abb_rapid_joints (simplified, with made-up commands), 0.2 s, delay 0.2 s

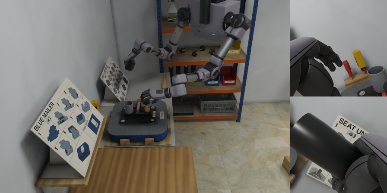R joints 8 20 116 0 -96 51, 479 -398 288, 6 15 -99, 69 -72 -7, 0, tips 15 40 120, 21 51 121, 5 46 121, -11 48 118, -37 90 109. L joints 32 -9 72 53 -59 -47, 669 5 275, 24 -57 -78, -63 52 -57, 60, tips 15 -9 125, 24 -85 126, 5 -85 125, -14 -85 122, -36 -85 110. Torso joints 567. Base. Camera 1555 1049 1143, -54 -66 -52, -74 67 -7
T_ROB_R: MoveAbsJ [7.9,19.9,116.2,0.2,-96.0,51.5], v10, fine, tool0;
T_ROB_R: g_MoveTo 0.0;
T_ROB_R: Set_thumb [14.8,39.6,119.8];
T_ROB_R: Set_index [20.9,51.2,121.5];
T_ROB_R: Set_middle [5.0,46.0,120.7];
T_ROB_R: Set_ring [-10.9,47.7,118.5];
T_ROB_R: Set_little [-37.0,89.6,108.6];
T_ROB_L: MoveAbsJ [32.3,-8.9,72.0,52.5,-58.9,-46.7], v10, fine, tool0;
T_ROB_L: g_MoveTo 60.4;
T_ROB_L: Set_thumb [15.3,-9.3,124.5];
T_ROB_L: Set_index [23.9,-84.7,125.7];
T_ROB_L: Set_middle [5.0,-84.7,125.2];
T_ROB_L: Set_ring [-14.2,-84.8,121.9];
T_ROB_L: Set_little [-36.0,-84.7,109.5];
Set_torso [567.4];
Set_base [0.0,0.0,0.0];

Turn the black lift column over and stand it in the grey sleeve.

T_ROB_R: MoveAbsJ [11.3,16.7,116.1,8.2,-88.6,58.3], v300, fine, tool0;
T_ROB_R: Set_thumb [15.9,59.7,111.7];
T_ROB_R: Set_index [19.9,42.6,117.8];
T_ROB_R: Set_middle [5.0,44.2,119.8];
T_ROB_R: Set_ring [-10.9,46.3,118.4];
T_ROB_R: Set_little [-39.0,89.4,108.7];
T_ROB_L: MoveAbsJ [32.4,-8.9,71.8,52.6,-58.9,-46.7], v10, fine, tool0;
T_ROB_L: g_MoveTo 60.0;
T_ROB_L: Set_thumb [15.3,-9.6,124.5];
T_ROB_L: Set_index [24.0,-84.5,125.7];
T_ROB_L: Set_middle [5.0,-84.6,125.2];
T_ROB_L: Set_ring [-14.1,-84.3,121.8];
T_ROB_L: Set_little [-35.9,-84.7,109.5];
